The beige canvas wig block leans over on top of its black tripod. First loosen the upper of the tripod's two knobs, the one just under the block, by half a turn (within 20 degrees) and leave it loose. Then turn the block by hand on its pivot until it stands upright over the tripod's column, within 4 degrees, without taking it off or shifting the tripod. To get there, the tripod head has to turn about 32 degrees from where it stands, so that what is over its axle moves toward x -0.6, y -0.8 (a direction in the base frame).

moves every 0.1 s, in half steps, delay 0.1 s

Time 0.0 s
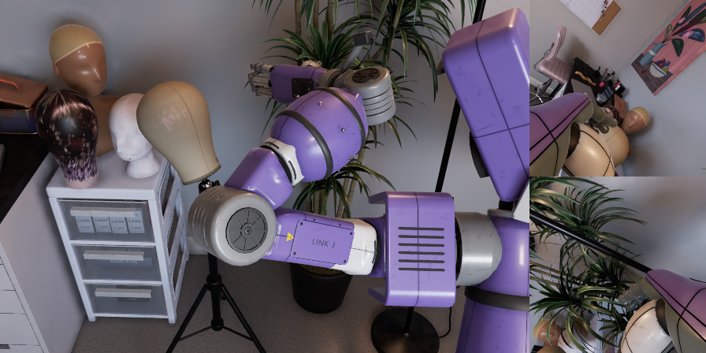C536 R624627481400506508509533594096t515488623i521606624m504606625r487607622e713673429 L509593466493525597600495508096t515512623i521394624m504394625r487393622e488606374

hold
Lt507496501i500497499m500499500
Lt537474501i501491496m500491499r500496499
Lt558443487i503475486m500478495r499487495
Lt550418467i505470479m500461483r497472485
Lt510412453i505470475m500465479r496469480
Lt485438464i503484485r496479484
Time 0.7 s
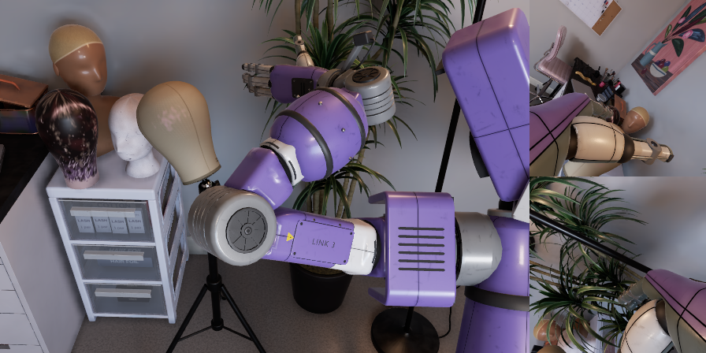C536 R624627481400506508509533594096t515488623i521606624m504606625r487607622e713673429 L509592466493525597600495508074t574460612i524373613m504370620r486379616e488606374

Li501495495m501491491
Lt489490495i499502502m500498499r499498498
Lt495506506i493527521m500519514r500511509
Lt492521512i490559528m499574520r503553521
Lt482535511i492580520m501602486r506592498
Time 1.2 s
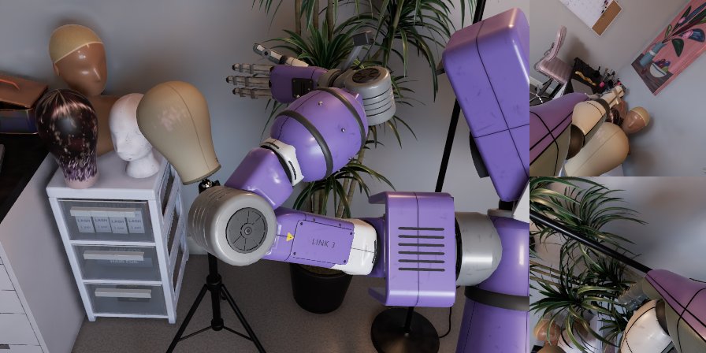C536 R624627481400506508509533594096t515488623i521606624m504606625r487607622e713673429 L509592466493524597600495508027t560400578i524365607m504352607r483360603e488606374

Lt468542500i497562506m502581456r507585458
Lt464543495i501534498m502536456r505547450
Lt467544494i500512498m501507480r502511468
Lt472541492i500507498
Lt473542490i499507498m500501498r500500495
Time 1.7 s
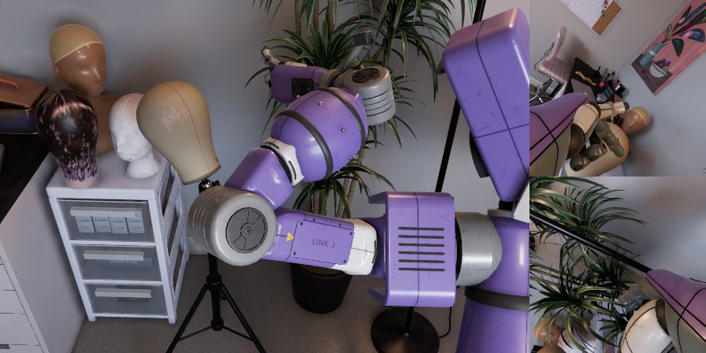C536 R624627481400506508509533594096t515488623i521606624m504606625r487607622e713673429 L509592466493525597600495508000t551413591i515440628m506456578r490460571e488606374

L497504505496500501500t473542489i499506498m500501498
L494508511488500504500t475541490i498504498m500500498
L489516522479500507500t476540491m500500498
L484524529472500513500t475542489i497503498
L483530533468500515500i496502498m500500499
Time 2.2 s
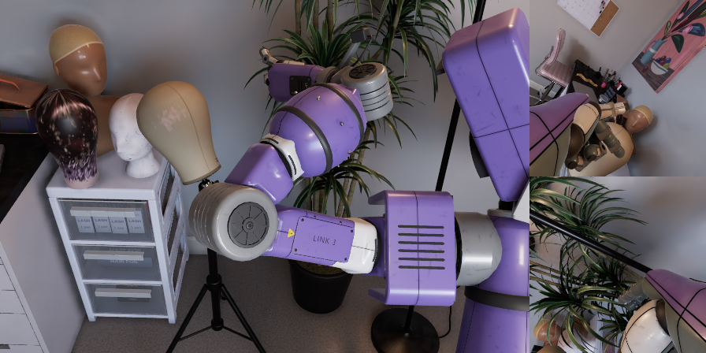C536 R624627481400506508509533594096t515488623i521606624m504606625r487607622e713673429 L508595468492532594600498509000t541411597i516443627m506457576r490460567e489604375

L483532533466502517500i496502499
L483534533466502517500t495512499
L485538531467502519500t498503498i496501499
L485540531467502519500t498502500i497501499
L486540528469504519500t498501500i497501499
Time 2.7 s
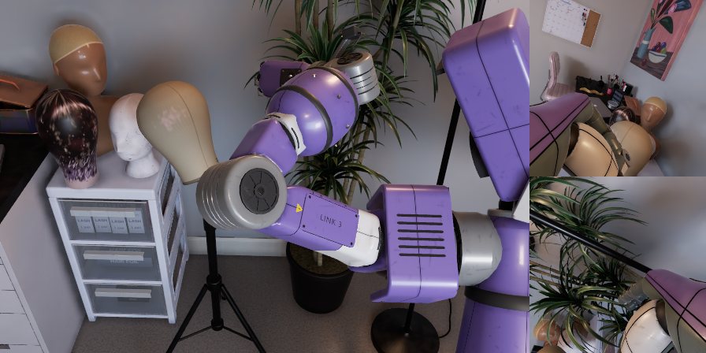C536 R624627481400506508509533594096t515488623i521606624m504606625r487607622e713673429 L503604476486557581599516506000t527455580i517450625m506457575r490460567e492597380

L486542526469504521500i498499500
L488542524471504521500t498500499
L490542524471506521500t499500499
L490542524471506521500
L488544524471506523500
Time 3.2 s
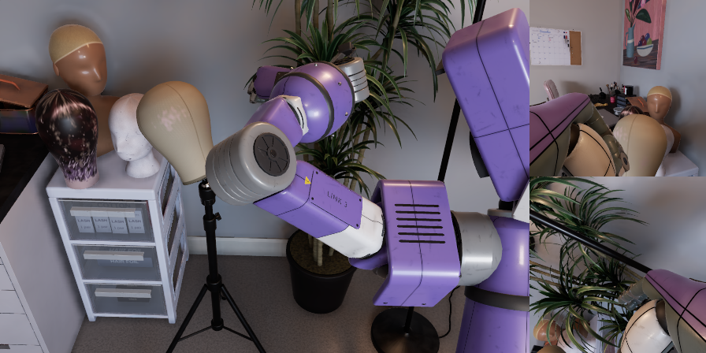C536 R624627481400506508509533594096t515488623i521606624m504606625r487607622e713673429 L500616483477574563594534495000t524456580i517453624m506457575r490460567e495591387

L490546524471508523500
L489548522471508523500
L489546520471508523500i498498500
L489546520471510523500t499500499e504496540
L491546520471510521500e495508543
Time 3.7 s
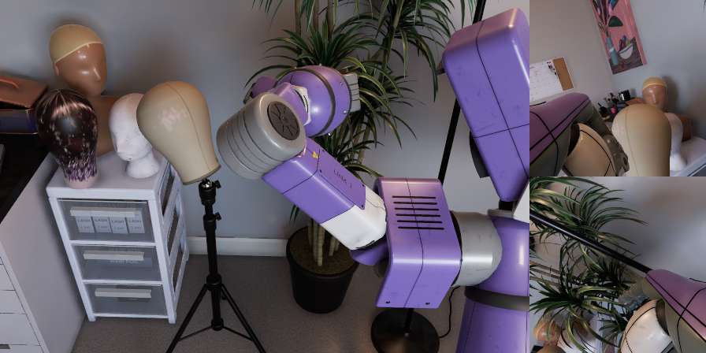C536 R624627481401506508509533594096t515488623i521606624m504606625r487607622e713673429 L496628488464583543584549478000t524456580i517453624m506457575r490460567e498586397

L491550518471510521500e495510545
L491550518473510522500i498498500e505502544
L491550518473510522500t499500499e511496545
L491550518471512523500e507502545
L490548516471512523500e497514543
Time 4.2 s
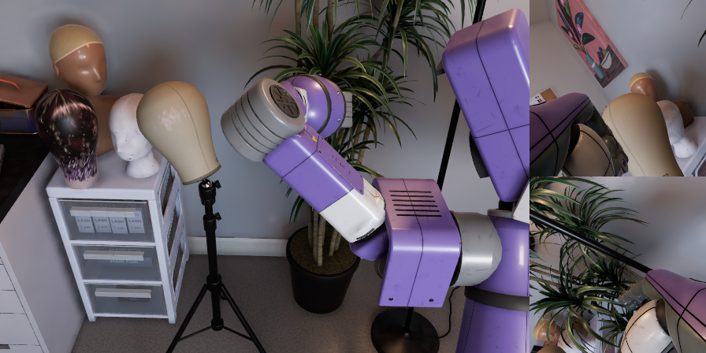C536 R624627481401506508509533594096t515488623i521606624m504606625r487607622e713673429 L493641492450583525571556457000t523457580i518454624m506457575r490460567e499586409

L488550514473512522500t500499499e497518543
L488550514473512520500e507510543
L490550516473512520500e507512545
L492550513473512522500e499522543
L490552512473514522500e498524541
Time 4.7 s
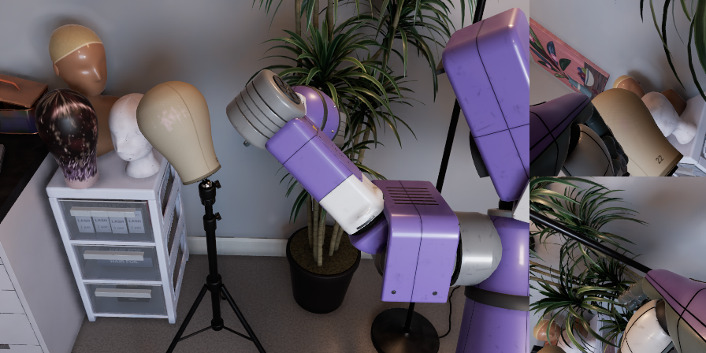C536 R624627481401506508509533594096t515488623i521606624m504606625r487607622e713673429 L490653496436576511554554436000t523456580i518454624m506457575r490460567e500589421

L490552512473514520500e507516541
L492550511473514520500e508518541
L492552511473514522500e500528540
L490550512473514522500e500530536
L489550510473514520500
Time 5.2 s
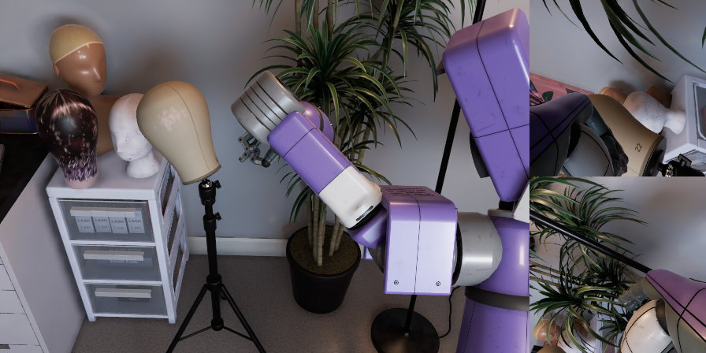C536 R624627481400506508509534594096t515488623i521606624m504606625r487607622e713673429 L487666498423563502535545418000t523456580i518454624m506457575r490460566e500595432

L491552509473516520500e510524539
L491552509475516522500e501532534
L489552508475516522500e501536532
L489554508473516522500e510530537
L491550507473516522500e512530537
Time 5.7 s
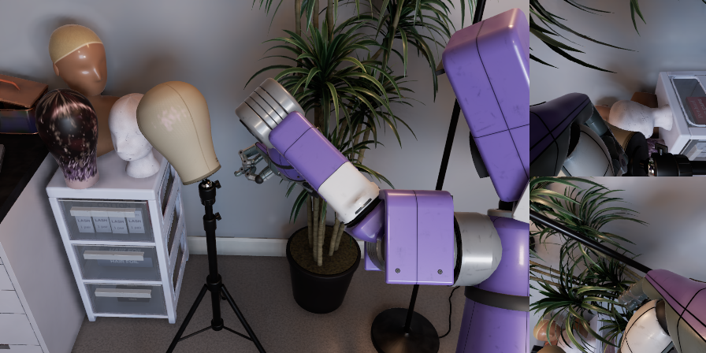C536 R624627481401506508509533594096t515488623i521606624m504606625r487607622e713673429 L484679501412547499516528405000t523456580i518454624m506457575r490460566e502603441

L493546507477514520500e502534526
L493540505480512517500e499536520
L492532503484510513500
L496522503489508510500
L498514502493506505500
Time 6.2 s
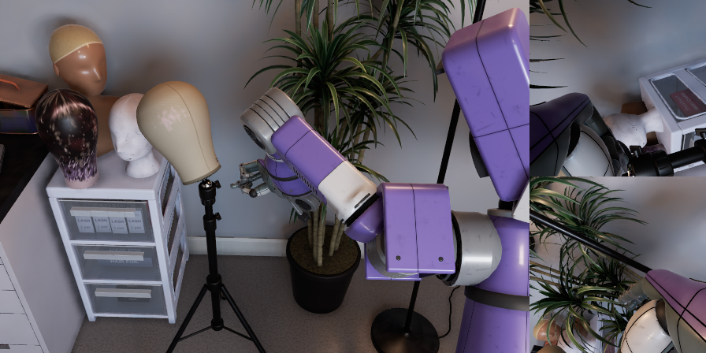C536 R624627481400506508509533594096t515488623i521606624m504606625r487607622e713673429 L481690502405531502501510400000t523456580i518454624m506457575r490460566e503611449

hold
hold
L500500500
L495506509
L489510518
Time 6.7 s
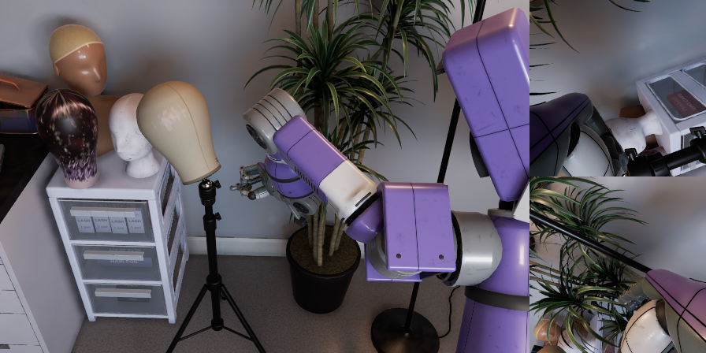C536 R624627481400506508509533594096t515488623i521606624m504606625r487607622e713673429 L481692503404529504498507400000t523456580i518454624m506457575r490460566e504611450

L484514527
L485514531
L483514533
L479510534
L476508530
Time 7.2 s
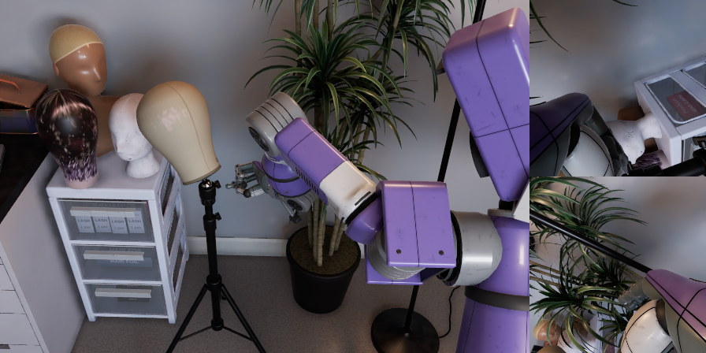C536 R624627481400506508509533594096t515488623i521606624m504606625r487607622e713673429 L477695510404529503498507400000t523456580i518454624m506457575r490460566e505615453

L476504526
L476502512
L477500497
L482500489
L486500488
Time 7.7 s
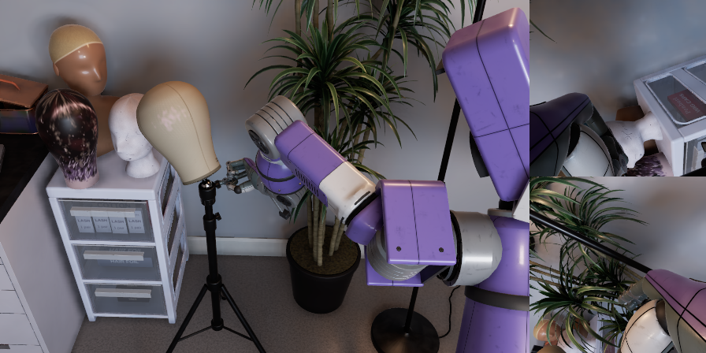C536 R624627481400506508509533594096t515488623i521606624m504606625r487607622e713673429 L471696514404529503498507400000t523456580i518454624m506457575r490460566e505617453

hold
hold
hold
L498498498
L496494499
L494490499500500502500
